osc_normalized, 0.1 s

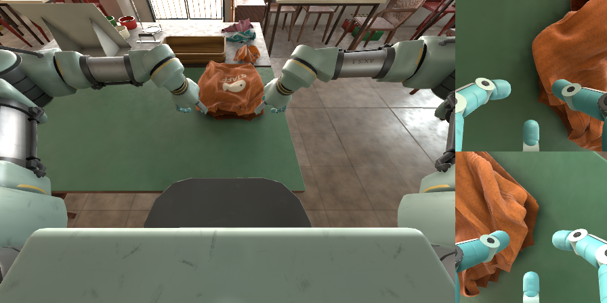R 557 -149 904, 44 12 -89, -89 -9 -46, 50, tips 0 -33 147, 29 16 147, -29 17 147. L 557 123 905, 44 -12 -89, 89 -8 46, 48, tips 0 33 147, 28 -16 146, -28 -16 146. Base. Head 0 58. Camera 95 0 1314, 53 0 -85, 0 -100 0

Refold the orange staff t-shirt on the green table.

[0.000, 0.000, 0.000, 0.000, 0.000, 0.000, 0.30, 0.000, 0.000, 0.000, 0.000, 0.000, 0.000, 0.000, 0.000, 0.000, -0.002, -0.002, -0.001, 0.000, 0.000, 0.000, 0.30, 0.000, 0.000, 0.000, 0.000, 0.000, 0.000, 0.000, 0.000, 0.000, 0.000, 0.000, 0.000, 0.000, 0.000]
